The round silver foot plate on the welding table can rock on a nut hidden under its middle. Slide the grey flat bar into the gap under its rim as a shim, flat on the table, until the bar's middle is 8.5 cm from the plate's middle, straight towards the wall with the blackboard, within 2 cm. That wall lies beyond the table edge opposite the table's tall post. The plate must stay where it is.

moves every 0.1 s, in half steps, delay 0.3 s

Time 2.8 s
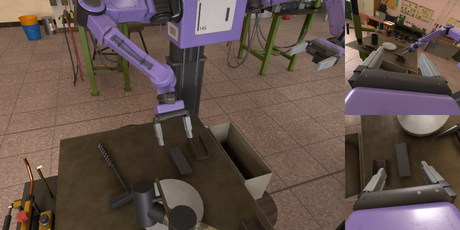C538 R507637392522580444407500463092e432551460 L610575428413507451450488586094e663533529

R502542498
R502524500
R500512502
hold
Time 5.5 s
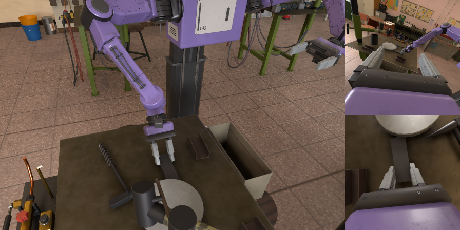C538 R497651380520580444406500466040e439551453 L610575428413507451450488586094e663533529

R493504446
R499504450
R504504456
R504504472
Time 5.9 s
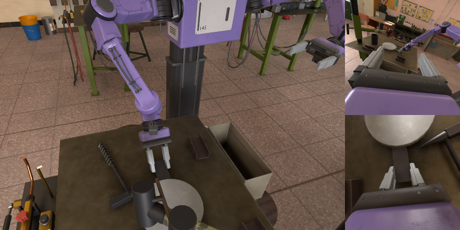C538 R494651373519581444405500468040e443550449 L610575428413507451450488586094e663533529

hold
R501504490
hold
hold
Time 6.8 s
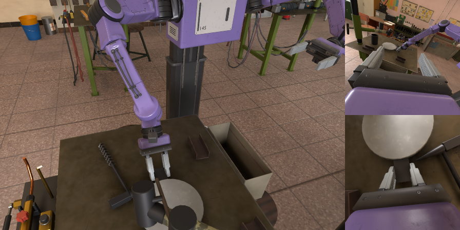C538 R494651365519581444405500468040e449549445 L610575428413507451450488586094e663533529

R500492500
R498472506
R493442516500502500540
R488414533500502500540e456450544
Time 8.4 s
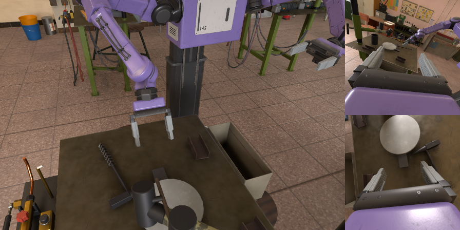C538 R490624378519580443405500469094e434535463 L610575428413507451450488586094e663533529

hold
hold
hold
hold
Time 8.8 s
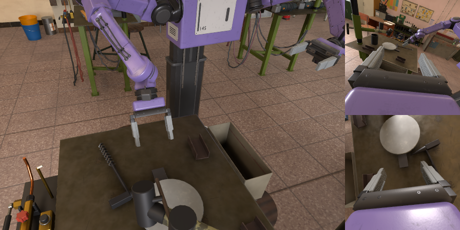C538 R490624378519580443405500468094e434535463 L610575428413507451450488586094e663533529

hold
hold
hold
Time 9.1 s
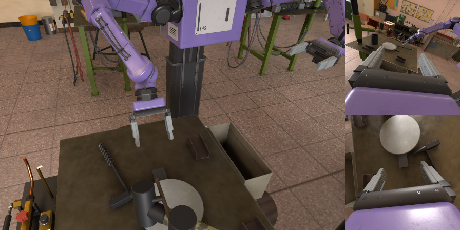C538 R490624378519580443405500468094e434535463 L610575428413507451450488586094e663533529

hold
hold
hold
hold
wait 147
done
